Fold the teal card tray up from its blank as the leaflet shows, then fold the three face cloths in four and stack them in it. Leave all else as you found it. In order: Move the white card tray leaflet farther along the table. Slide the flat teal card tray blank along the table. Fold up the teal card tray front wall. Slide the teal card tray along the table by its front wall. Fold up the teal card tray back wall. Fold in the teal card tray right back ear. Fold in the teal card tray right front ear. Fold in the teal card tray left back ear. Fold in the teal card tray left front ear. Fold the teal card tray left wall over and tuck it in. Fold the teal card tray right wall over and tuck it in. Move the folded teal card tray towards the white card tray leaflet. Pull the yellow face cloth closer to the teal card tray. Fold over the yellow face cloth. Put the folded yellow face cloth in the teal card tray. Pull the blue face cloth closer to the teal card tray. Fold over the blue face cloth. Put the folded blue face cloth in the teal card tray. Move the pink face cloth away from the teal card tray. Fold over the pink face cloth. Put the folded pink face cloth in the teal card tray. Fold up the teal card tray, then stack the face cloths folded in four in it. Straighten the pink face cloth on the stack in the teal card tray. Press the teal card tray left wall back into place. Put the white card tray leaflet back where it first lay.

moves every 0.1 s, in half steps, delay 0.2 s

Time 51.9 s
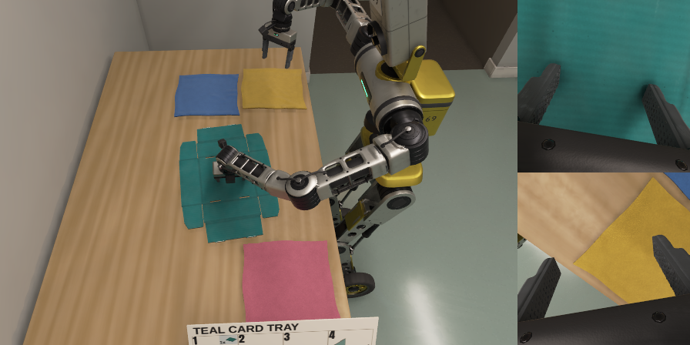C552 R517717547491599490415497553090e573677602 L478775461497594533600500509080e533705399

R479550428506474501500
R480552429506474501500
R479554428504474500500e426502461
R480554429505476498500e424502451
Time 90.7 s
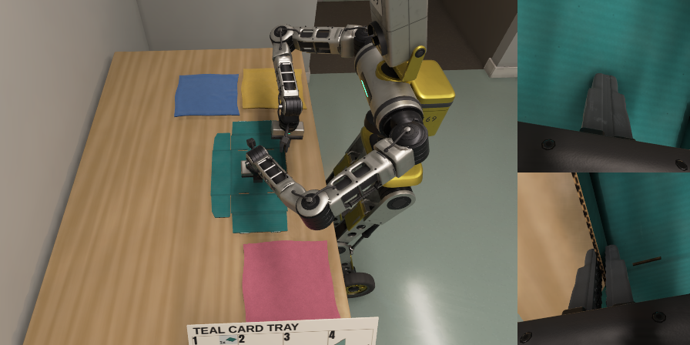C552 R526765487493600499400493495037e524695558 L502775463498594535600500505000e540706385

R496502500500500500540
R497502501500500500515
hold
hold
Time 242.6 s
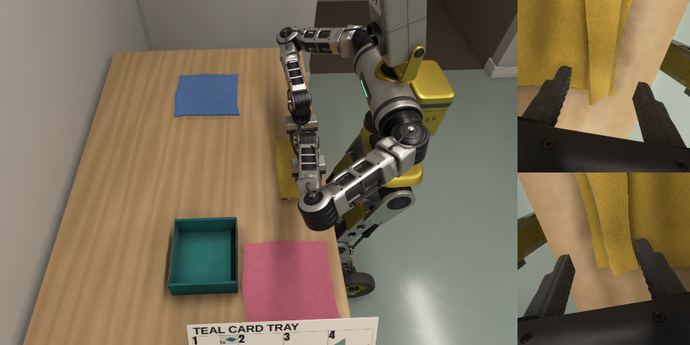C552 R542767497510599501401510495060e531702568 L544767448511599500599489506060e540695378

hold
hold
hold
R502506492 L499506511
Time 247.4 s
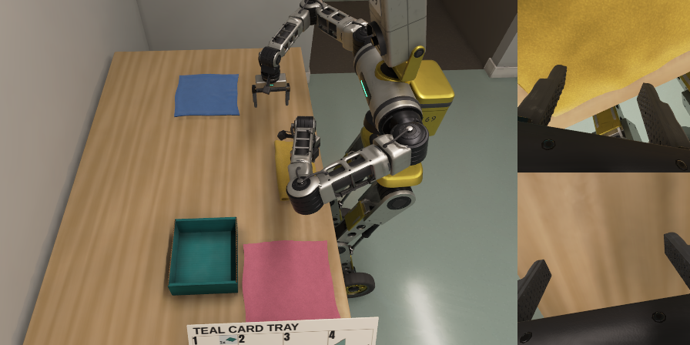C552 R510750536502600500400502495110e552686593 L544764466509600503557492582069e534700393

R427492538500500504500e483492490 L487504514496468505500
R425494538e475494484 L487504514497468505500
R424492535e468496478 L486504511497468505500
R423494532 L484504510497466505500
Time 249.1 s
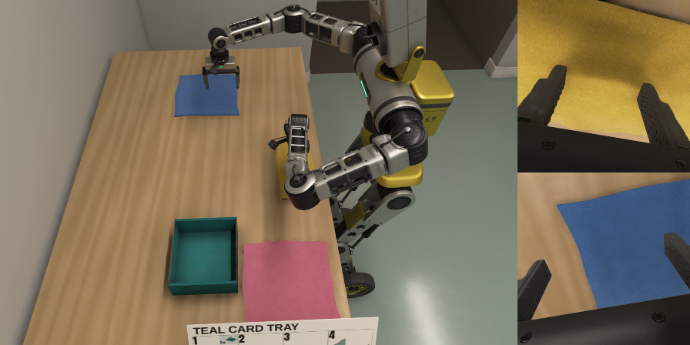C552 R466746554500600500400500495110e534686577 L535770472500600500495500600069e534707400

L500522500499500502500
L502520501e500502504
L500514500
hold
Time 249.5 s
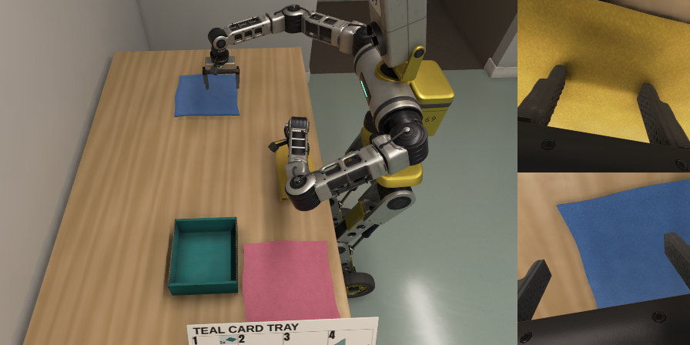C552 R466746554500600500400500495110e534686577 L535774472500600500495500600069e534708401

hold
hold
L500504500500498500490
L500506500500498500490
L500506500500500500490
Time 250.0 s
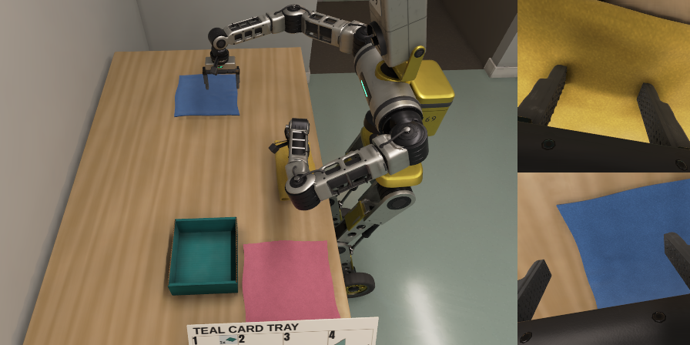C552 R466747554500600500400500495110e534686577 L535775472500600500495500600069e534708401

L500504500500500500490
L501506498500500500490
L501506498500500500490
L501506498500500500490
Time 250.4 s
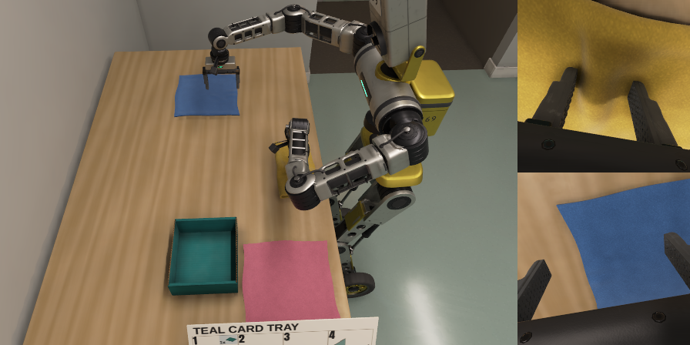C552 R466747554500600500400500495110e534686577 L535775473499600500495500600049e534708401

L501506498498500499490
L501506498499500497490
L499506497501500498490
L499506497500500500490
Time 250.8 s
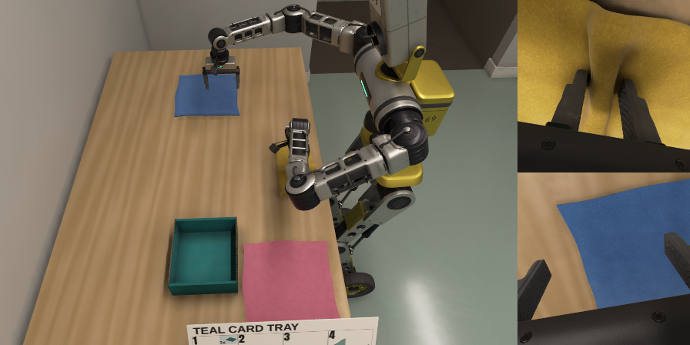C552 R466746554500600500400500495110e534686577 L535775473499600500495500600030e534708401

L501506498500500500490
L501506498498500499490
L501504498498500499493
L501506498500500500493
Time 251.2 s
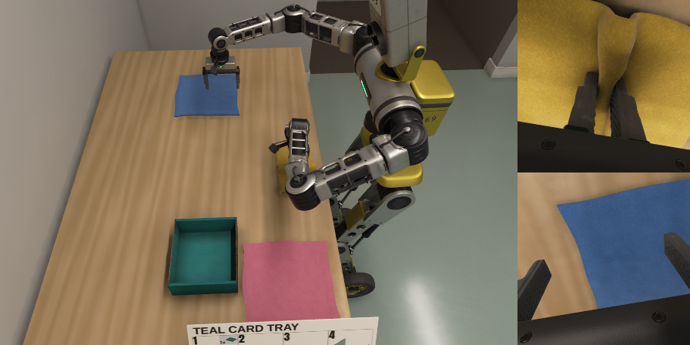C552 R466746554500600500400500495110e534686577 L535775473500600501495499600014e534708401

L501506498500500500494
L501506498500500500494
L499506497498500499495
hold
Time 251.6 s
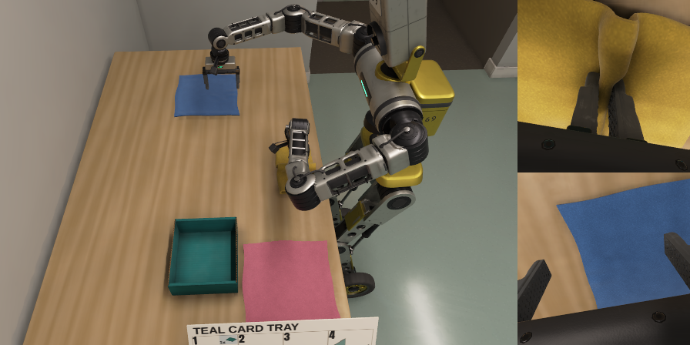C552 R466746554500600500400500495110e534686577 L535775473499600500495500600011e534708401

hold
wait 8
R498504499 L501494498
R498508499 L501482498
R498514499 L499468497
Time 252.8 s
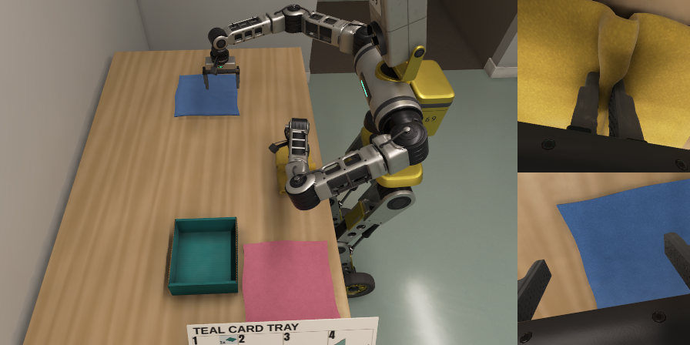C552 R466747554500600500400500495110e534686577 L535775472500600500495500600011e534708401

R498518499 L498452499
R497522496 L500442500
R497522496500502500500 L500438500
R496524498 L500438500
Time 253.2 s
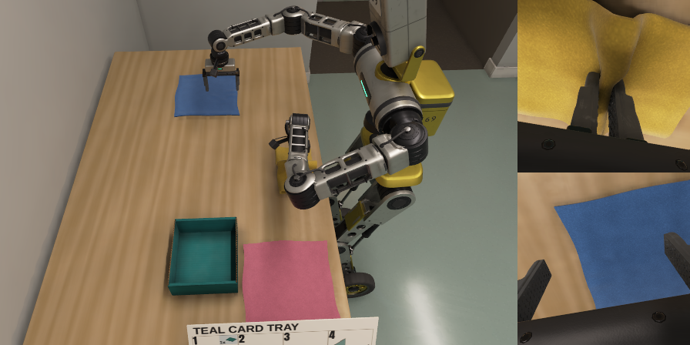C552 R465750553500600500400500495110e533688576 L535766472500600500495500600010e533704400

R496524498 L498438499
R497524496 L495438496500506500500
R499524497 L494438493500512500500e492460494
R496524498 L489438490500512500500e494458490
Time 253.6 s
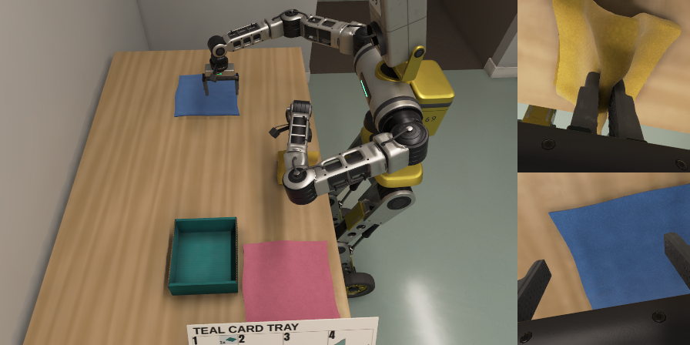C552 R465755553500600500400500496110e533690575 L535752472500600500496500600010e531697400

R496524498 L486440487500514500500
R497524496 L484448483501516498500
R498524499 L479456479500518500500
R496522498 L477464478500520500500
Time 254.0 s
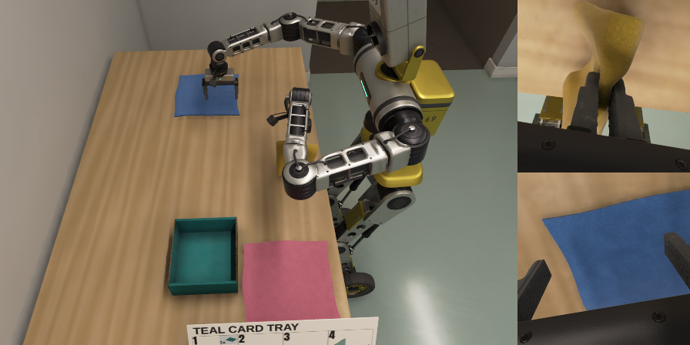C552 R464761552500600500400500496110e532692573 L533739469499600500506500600011e530689397

R497522496500502500500 L476470475498522499500
R497524496 L475474473498522499500
R496524498e494504490 L472476471500522500500
R496524498 L469480468500522500500
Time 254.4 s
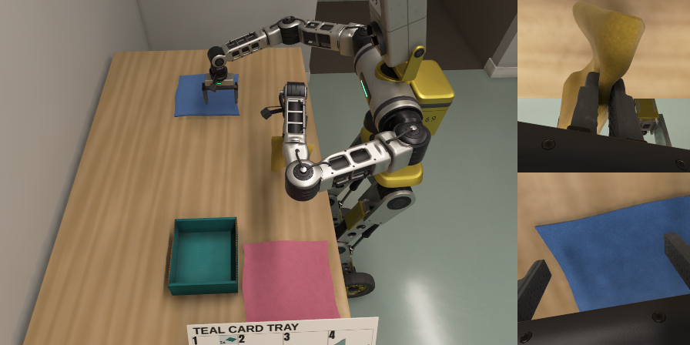C552 R464766552500600500400500496110e531695571 L528731464500600500522500598011e531685392

R496522498 L471484464500522500500
R498520499 L471488467500520500500
R499516497 L473494472500516500500
R499514497 L482498478499512502500
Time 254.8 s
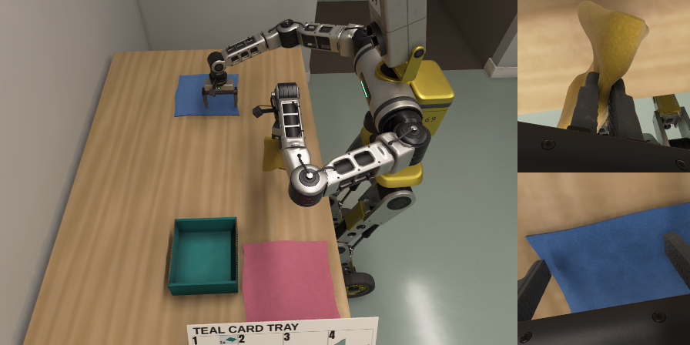C552 R463771551500600500400500496110e530696569 L521727456500600500538500593011e534683386

R498510499 L487500485499508502500
L493500492
hold
hold
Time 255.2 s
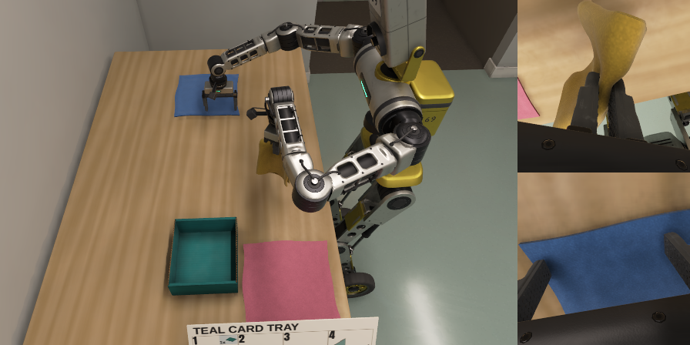C552 R462773551500600500400500496110e530698568 L517726452499600500545500589011e535683383

hold
hold
hold
hold
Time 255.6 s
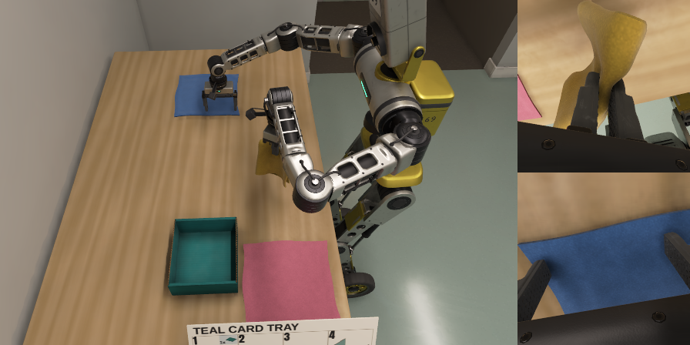C552 R462773551500600500400500496110e530698568 L517726452499600500545500589011e535683383

hold
hold
hold
hold
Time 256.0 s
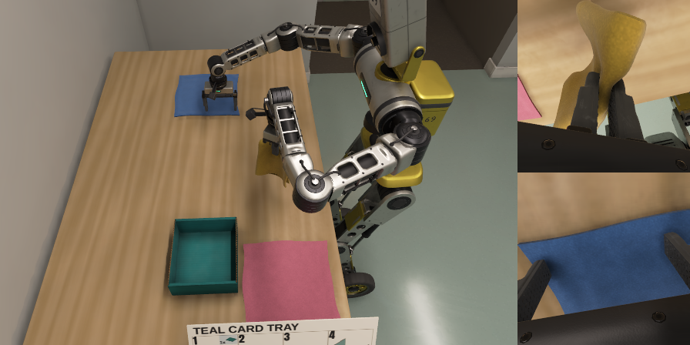C552 R462773551500600500400500496110e530698568 L517726452499600500545500589011e535683383

hold
hold
hold
hold
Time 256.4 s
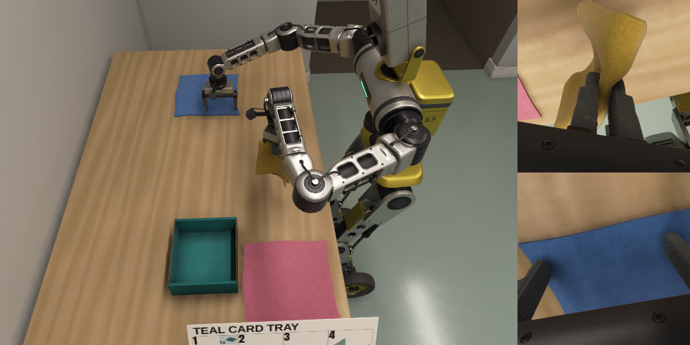C552 R462773551500600500400500496110e530698568 L517726452499600500545500589011e535683383

hold
hold
hold
hold
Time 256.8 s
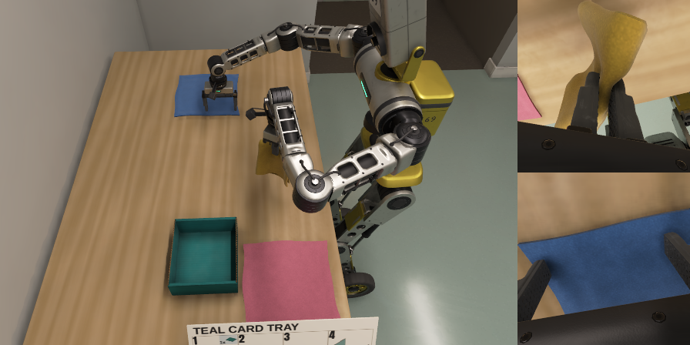C552 R462773551500600500400500496110e530698568 L517726452499600500545500589011e535683383

hold
hold
hold
hold
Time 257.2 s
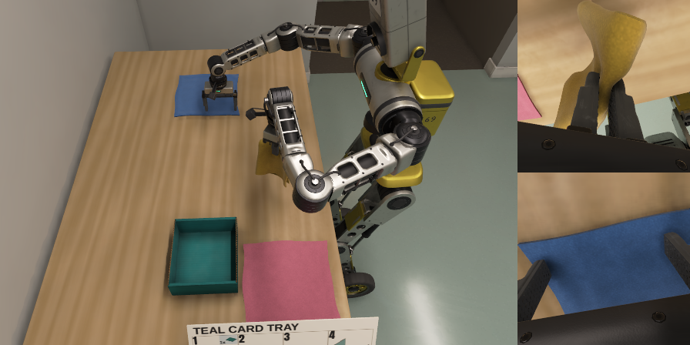C552 R462773551500600500400500496110e530698568 L517726452499600500545500589011e535683383

hold
hold
hold
hold
L489500499501498498500
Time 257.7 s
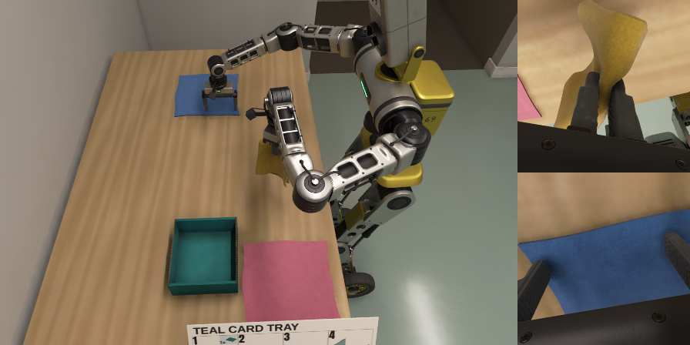C552 R462773551500600500400500496110e530698568 L517726452499600500545500589011e535683383

L478500496501496498500
L465500495500492500500
L452500493499488502500
L443502489500486500500
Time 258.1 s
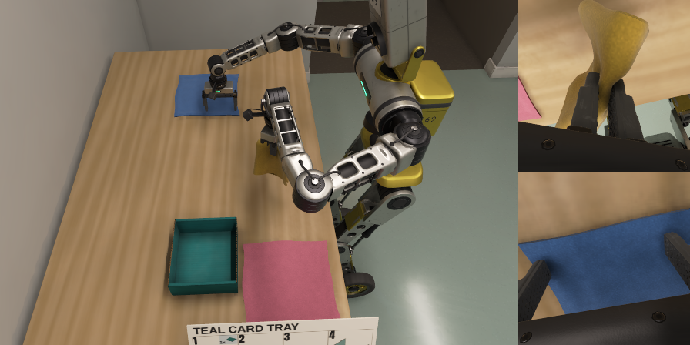C552 R462773551500600500400500496110e530698568 L514726451500600500542500591011e535683384

L440504487500486500500
L438506486499484502500e497496507
L439506484499484502500e496494509
L440506483502484501500e495498511
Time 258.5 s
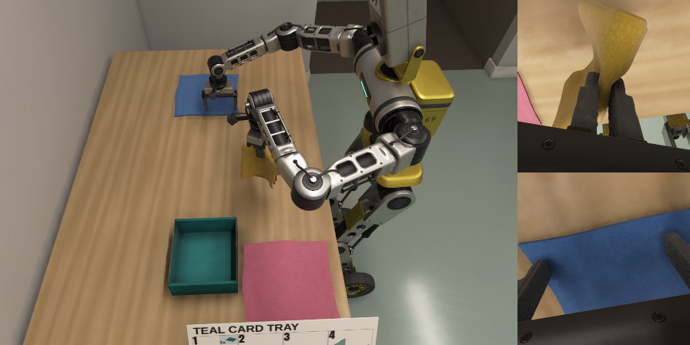C552 R462773551500600500400500496110e530697568 L501727449501600500532500595010e534683386

L440508483500482500500e492498516
L439508480500482500500
L439508480499484502500
L441510481499486502500
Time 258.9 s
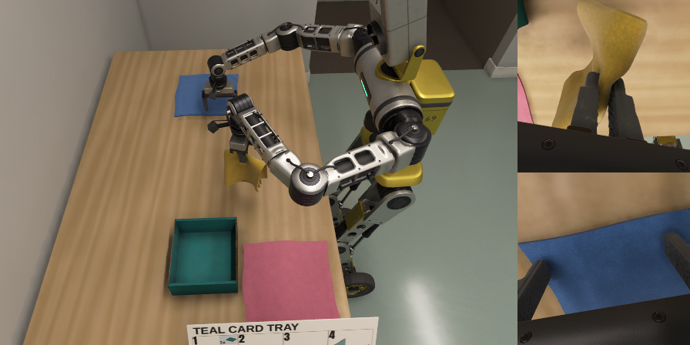C552 R462774551500600500400500496110e530697567 L488729445501600500520500598010e532682389

L443514480499486502500
L444516478499486502500
L445518476502486501500
L447522473502484501500
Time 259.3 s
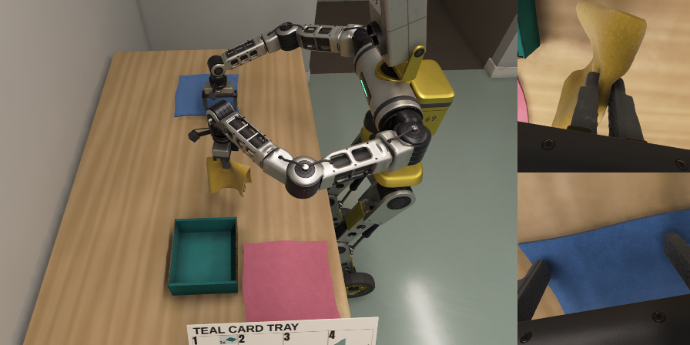C552 R462773551500600500400500496110e530697568 L475731440501600500509500600010e530683395

L452524466499484502500
L467526458502488501500
L478528452506492501500
L486528445508496502500
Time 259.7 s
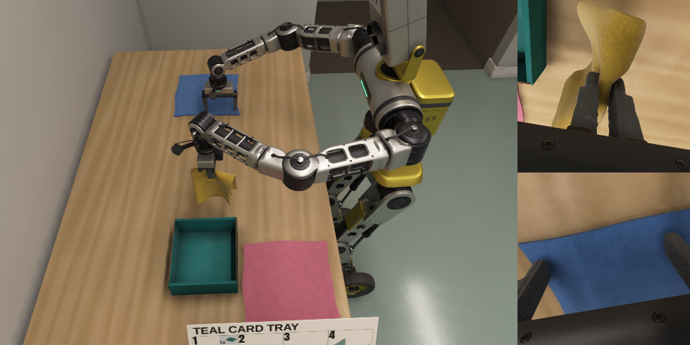C552 R462773551500600500400500496110e530697568 L464736433501600501498499600010e528685401

L491526445508500502500
L498522444511500501500
L502522444513498502500
L502520444513498502500
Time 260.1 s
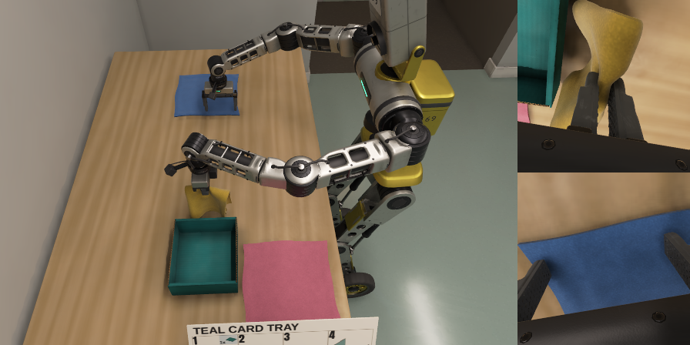C552 R462773551500600500400500496110e530697568 L461742421500600507496493600010e531688394

L500518443513500500500e514504471
L500520443513500502500
L501520445513500506500
L504524444513500506500
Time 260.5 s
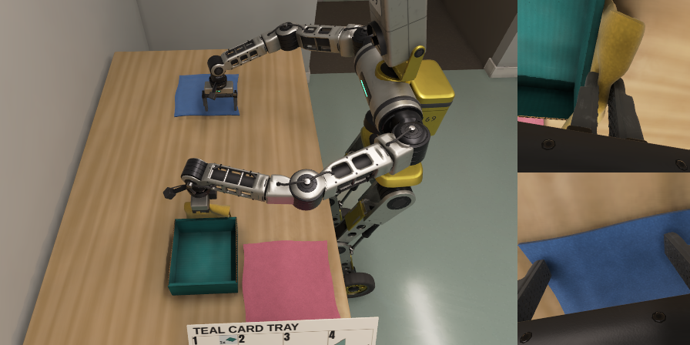C552 R462774551500600500400500496110e530698568 L462747408499599517495483598010e534690387

L502526444510500507500
L500526445507500508500
L501526445506500507500
L502524450502500505500
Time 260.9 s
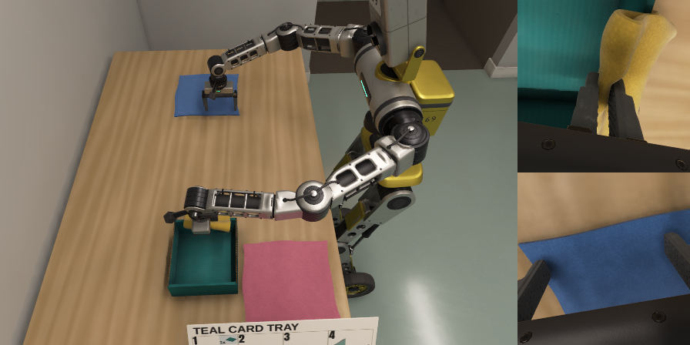C552 R462773551500600500400500496110e530698568 L463752396494597525496475597010e538694381

L502522459499500506500
L501514470500500504500
L501508478501500503500
L500506491
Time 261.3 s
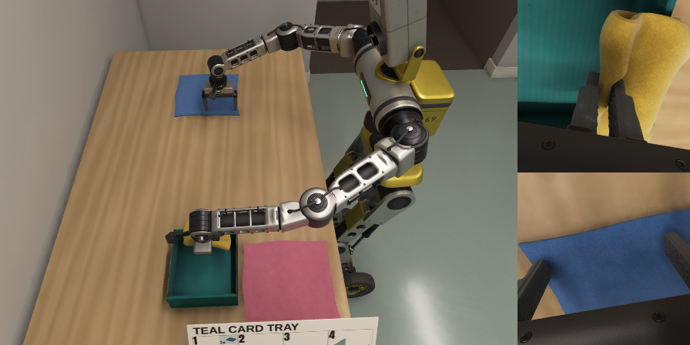C552 R462773551500600500400500496110e530698568 L463757385490596527498473596010e540696379

hold
hold
hold
hold
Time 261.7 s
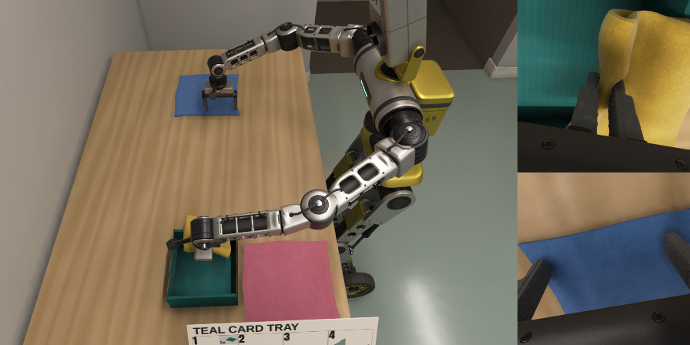C552 R462773551500600500400500496110e530698568 L463758383489596527498473596010e540696379

hold
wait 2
L501498494501500503500
L500500487
L501500478498500504500
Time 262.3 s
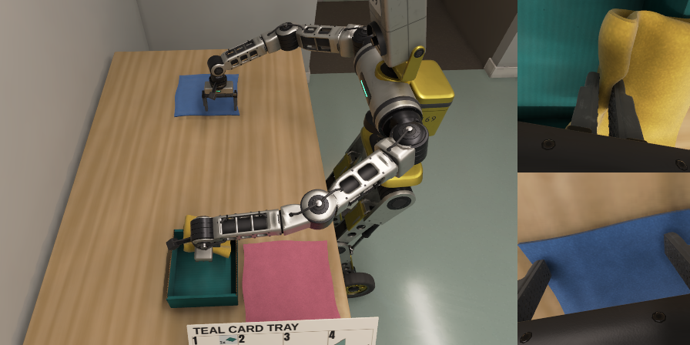C552 R462773551500600500400500496110e530698568 L463758383489596527498473596010e541696378

L502500472497500505500
L502502468498500508500
L499502469498500508500
L500506471497500507500
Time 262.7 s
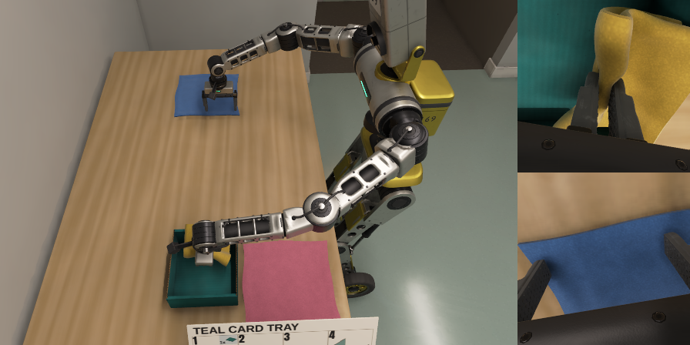C552 R462773551500600500400500496110e530698568 L464758378485596526499474597010e543697375

L502510472497498507500
L501510478
L501508485500500504500
hold
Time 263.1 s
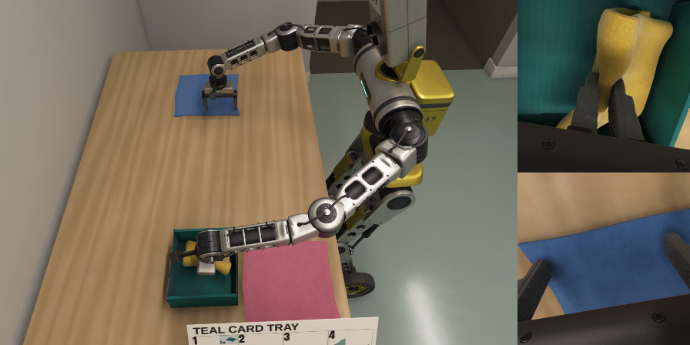C552 R462773551500600500400500496110e530698568 L464760372480595523499476597010e545698373

L501502498
L500500500
hold
hold
L500504496
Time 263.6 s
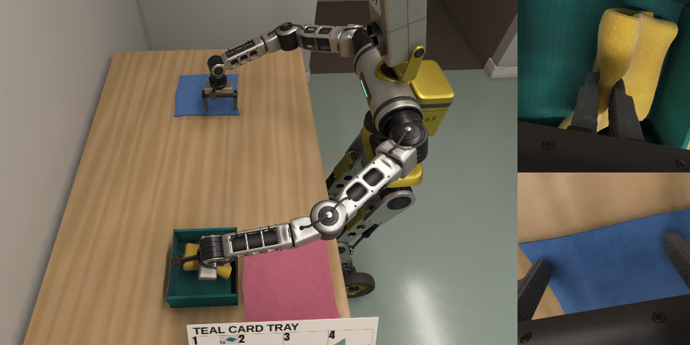C552 R462773551500600500400500496110e530698568 L464761370479595523500476597010e546698372

L501512489497500501500
L500518482
L500524476496500503500
L500526476496500503500
L502526477497498501500
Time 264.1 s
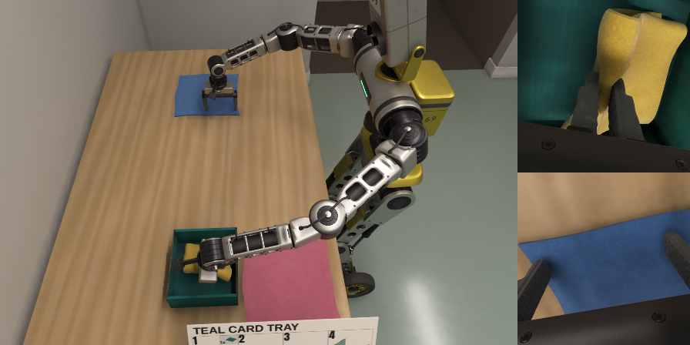C552 R462773551500600500400500496110e530698568 L464764367478595522500477597010e545699374

L499520484497498501500
L499516488
L501508494498500499500
L501502498498500499500
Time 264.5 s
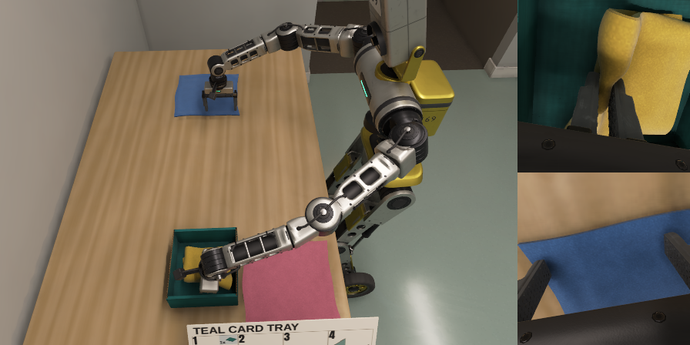C552 R462773551500600500400500496110e530698568 L464769363477595520500479598010e542701377

hold
hold
hold
L500492491500500500535
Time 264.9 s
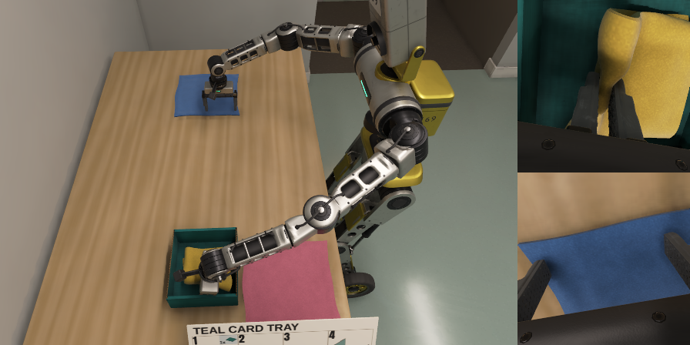C552 R462773551500600500400500496110e530698568 L464770363477595519500480598010e542701378

L501482485
L500470487498500499500
L501460489495498497500
L502454492492498494500
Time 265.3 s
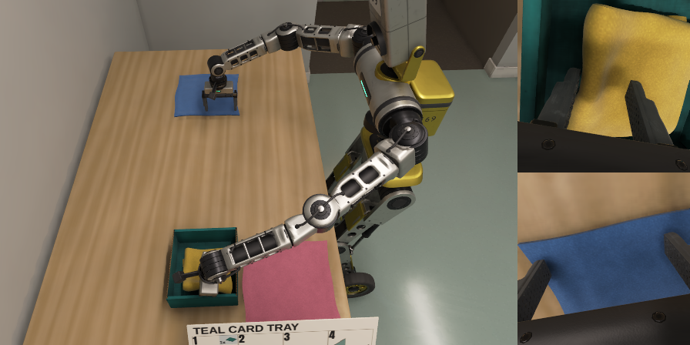C552 R462773551500600500400500496110e530698568 L464766360478596519499480598045e542699377

L503452499492498494500
L504452506493498492500e505470485
L506454510492500489500
L507456514491500491500
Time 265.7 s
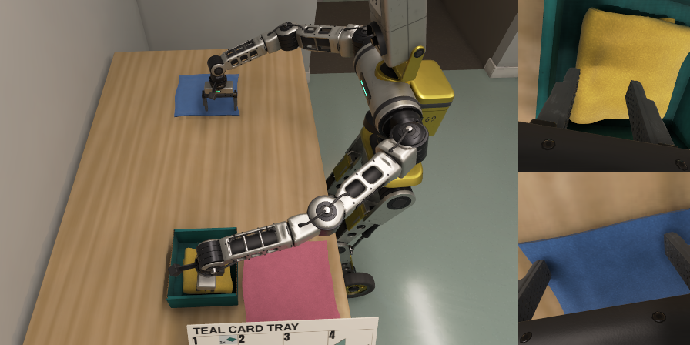C552 R462773551500600500400500496110e530697568 L465755360482598513497486599045e544693373

L507460519493498492500
L508468517494498493500
L505478513496500494500
L503490508
